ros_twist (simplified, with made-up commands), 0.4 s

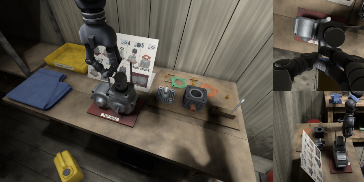R 494 212 285, 0 1 -100, 3 -100 -1, 0, tips 0 -8 175, 15 11 178, -15 3 175. Base. Camera 133 16 605, 66 14 -74, 21 -98 0

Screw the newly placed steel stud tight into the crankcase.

twist: {linear: {x: 0.009, y: 0.012, z: -0.002}, angular: {x: 0.01, y: 0.01, z: -1.88}}
gripper: {position: 0.000}
thumb: {thumb_x: 0.000, thumb_y: 0.000, thumb_z: 0.000}
index: {index_x: 0.000, index_y: 0.000, index_z: 0.000}
middle: {middle_x: 0.000, middle_y: 0.000, middle_z: 0.000}
cmd_vel: {linear: {x: 0.000, y: 0.000}, angular: {z: 0.000}}
